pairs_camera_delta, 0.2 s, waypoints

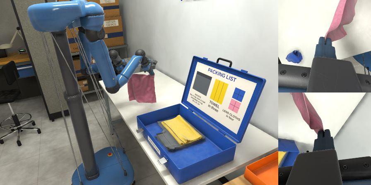R 106 -152 1549, 44 57 70, 22 -82 53, 2. L -102 -163 1631, 44 57 69, -22 82 -54, 2. Base. Camera 850, -7 -90 -43

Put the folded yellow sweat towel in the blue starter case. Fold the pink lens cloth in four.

R: position x=+2 y=+6 z=+2 rotation rx=-0.5 ry=-0.3 rz=+0.7 grip=-1 | L: position x=+0 y=+6 z=+4 rotation rx=-0.4 ry=-0.4 rz=+0.9 grip=+1 | base forward=+0 left=+0 turn_left=+0.0
